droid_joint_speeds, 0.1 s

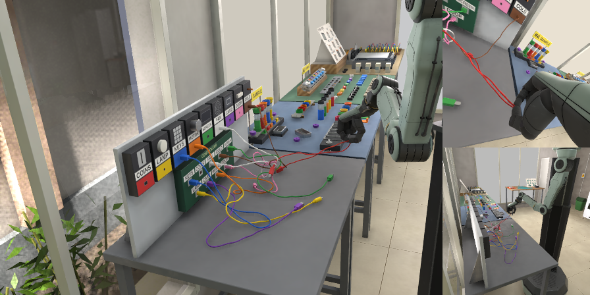R joints 116 10 99 24 -81 -39, -61 -511 947, 1 0 -100, 27 -96 0, 0, tips 23 46 129, 25 62 131, 8 54 76, -13 52 67. Torso joints 778. Base. Camera 825 767 1550, -26 -89 -36, -95 31 -8

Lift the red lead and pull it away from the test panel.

[-0.13, -0.16, -0.25, -0.09, 0.49, 0.04, 1.00, 0.000, 0.000, 0.000, 0.000, 0.000, 0.000, 0.000, 0.000, 0.000, 0.000, 0.000, 0.000, 0.000, 0.000, 0.000, 0.00]
